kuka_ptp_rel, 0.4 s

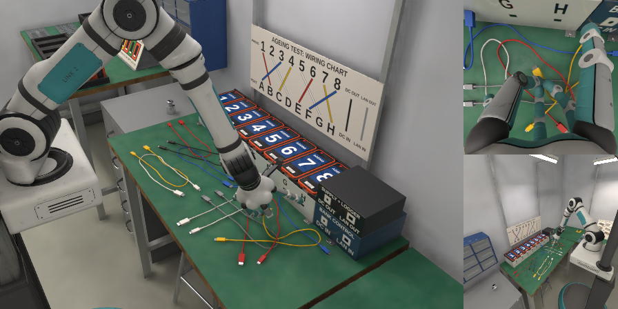R joints 26 40 116 82 16 32, 577 -172 64, 43 10 -90, -64 -67 -38, 2, tips 0 -6 143, 93 -30 144, 8 6 145, -8 6 145, -99 -32 140. Torso joints 737. Base. Camera 53 -894 861, 41 71 -57, 86 -50 -1

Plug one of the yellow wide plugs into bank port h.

PTP_REL {A1 1.15, A2 3.42, A3 0.56, A4 37.36, A5 5.95, A6 -13.04}
GRIP(0.0)
